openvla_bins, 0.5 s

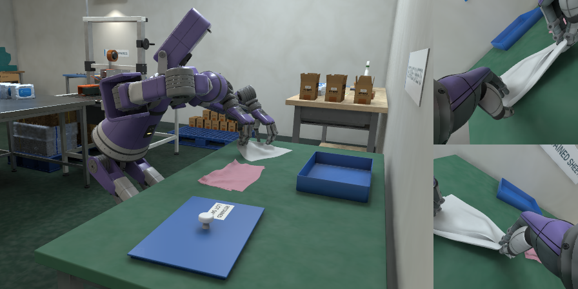R 110 -12 1430, -1 98 22, 75 15 -64, 0, tips 14 35 126, 23 48 125, 3 48 126, -13 47 122. L 204 -18 1590, 1 98 20, -75 -13 65, 33, tips 15 -23 124, 21 -71 126, 4 -70 125, -13 -70 121. Base. Camera 386, 3 -97 -24

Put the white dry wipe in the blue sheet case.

128 128 128 128 128 128 0 128 128 128 128 128 128 128 128 128 128 128 128 127 138 131 128 128 128 84 128 126 128 128 129 128 128 129 128 128 129 128 128 128 128
